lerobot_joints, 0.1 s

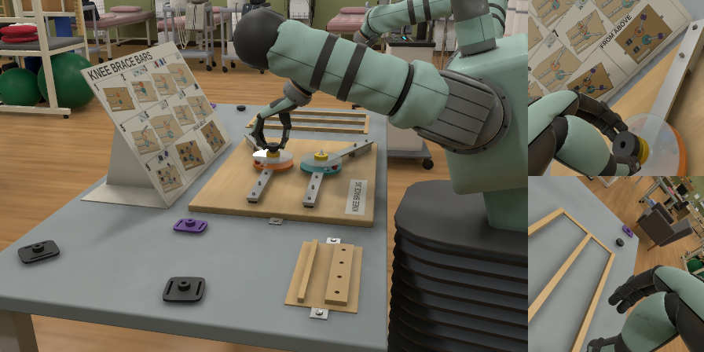R joints 60 125 -53 110 120 -45 24, 493 -482 120, 0 0 -100, 100 0 0, 42, tips 13 12 105, 18 67 105, 3 67 105. L joints 123 44 -92 118 104 -107 153, 502 31 72, 0 0 -100, -96 -29 0, 26, tips 12 -20 105, 20 -58 106, 5 -58 106. Torso joints 117. Base. Camera 72 1031 432, 38 -85 -37, -91 -41 -1
{"right_j1.pos": 60.0, "right_j2.pos": 124.6, "right_j3.pos": -52.6, "right_j4.pos": 110.4, "right_j5.pos": 120.1, "right_j6.pos": -45.1, "right_j7.pos": 23.9, "right_grip.pos": 52, "right_thumb_x.pos": 12.6, "right_thumb_y.pos": 12.1, "right_thumb_z.pos": 104.7, "right_index_x.pos": 17.8, "right_index_y.pos": 66.7, "right_index_z.pos": 105.4, "right_middle_x.pos": 3.3, "right_middle_y.pos": 66.8, "right_middle_z.pos": 105.1, "left_j1.pos": 122.9, "left_j2.pos": 44.3, "left_j3.pos": -91.8, "left_j4.pos": 118.2, "left_j5.pos": 104.0, "left_j6.pos": -107.2, "left_j7.pos": 153.4, "left_grip.pos": 32, "left_thumb_x.pos": 12.4, "left_thumb_y.pos": -19.7, "left_thumb_z.pos": 104.7, "left_index_x.pos": 20.0, "left_index_y.pos": -58.2, "left_index_z.pos": 105.6, "left_middle_x.pos": 5.2, "left_middle_y.pos": -57.9, "left_middle_z.pos": 105.8, "t1.pos": 117.1, "forward.pos": 0.0, "left.pos": 0.0, "turn_left.pos": 0.0}

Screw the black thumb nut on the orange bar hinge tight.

{"right_j1.pos": 60.0, "right_j2.pos": 124.6, "right_j3.pos": -52.5, "right_j4.pos": 110.5, "right_j5.pos": 120.0, "right_j6.pos": -45.2, "right_j7.pos": 24.0, "right_grip.pos": 52, "right_thumb_x.pos": 12.7, "right_thumb_y.pos": 12.4, "right_thumb_z.pos": 104.7, "right_index_x.pos": 18.2, "right_index_y.pos": 66.1, "right_index_z.pos": 105.4, "right_middle_x.pos": 3.3, "right_middle_y.pos": 66.9, "right_middle_z.pos": 105.0, "left_j1.pos": 116.1, "left_j2.pos": 49.5, "left_j3.pos": -85.7, "left_j4.pos": 122.2, "left_j5.pos": 94.1, "left_j6.pos": -100.6, "left_j7.pos": 133.9, "left_grip.pos": 10, "left_thumb_x.pos": 14.4, "left_thumb_y.pos": -36.7, "left_thumb_z.pos": 99.7, "left_index_x.pos": 19.0, "left_index_y.pos": -51.2, "left_index_z.pos": 103.6, "left_middle_x.pos": 5.2, "left_middle_y.pos": -50.9, "left_middle_z.pos": 102.8, "t1.pos": 117.1, "forward.pos": 0.1, "left.pos": 0.0, "turn_left.pos": 0.0}
